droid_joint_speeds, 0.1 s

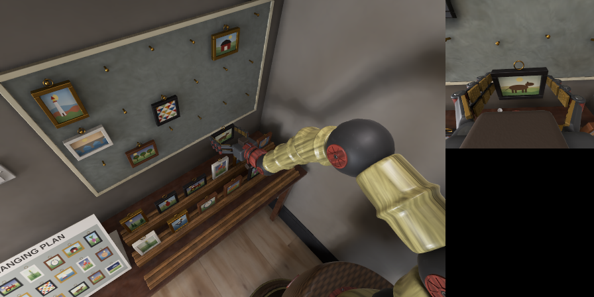R joints 15 14 60 79 -18 -49 8, 789 -139 287, 96 -2 -27, -2 -100 1, 119. Torso joints 244. Base. Camera 257 293 1037, 49 -39 -78, -62 -79 1

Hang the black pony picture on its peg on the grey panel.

[-0.30, 0.27, -0.11, -0.31, 0.36, 0.18, -0.14, 0.18, 0.000, 0.000, 0.000, 0.00]
